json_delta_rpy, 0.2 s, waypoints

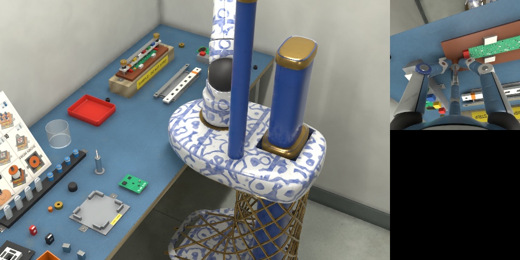R 227 -403 41, 0 1 -100, 71 70 0, 16, tips 0 -15 147, 14 8 147, -14 8 146. Base. Camera -530 1265 1275, 37 -67 -64, -87 -48 0

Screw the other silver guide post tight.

{"arm": {"position": {"x": 0.0, "y": -0.2, "z": 0.7}, "rotation": {"roll": 0.0, "pitch": 0.0, "yaw": -18.1}, "grip": 0.00, "thumb": {"thumb_x": 0.0, "thumb_y": 6.3, "thumb_z": -2.3}, "index": {"index_x": -8.7, "index_y": -5.3, "index_z": -3.7}, "middle": {"middle_x": 7.1, "middle_y": -4.3, "middle_z": -3.1}}, "base": {"forward": 0.1, "left": 0.1, "turn_left": 0.0}}
